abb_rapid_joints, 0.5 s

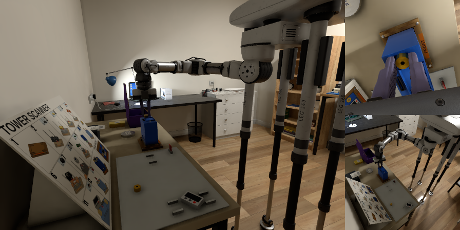R joints 78 94 -88 104 -85 91 -55, 687 -219 961, 0 1 -100, -99 16 0, 19. Torso joints 667. Base. Camera 862 607 1160, -34 -91 -24, -93 36 -3
MoveAbsJ [78.3,93.9,-87.8,103.5,-84.9,91.0,-55.1], vmax, fine, tool0;
g_MoveTo 18.5;
Set_torso [666.9];
Set_base [0.0,0.0,0.0];

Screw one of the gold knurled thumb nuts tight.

MoveAbsJ [78.5,95.0,-89.0,104.2,-84.8,89.3,5.7], vmax, fine, tool0;
g_MoveTo 0.2;
Set_torso [668.7];
Set_base [0.0,0.1,0.0];
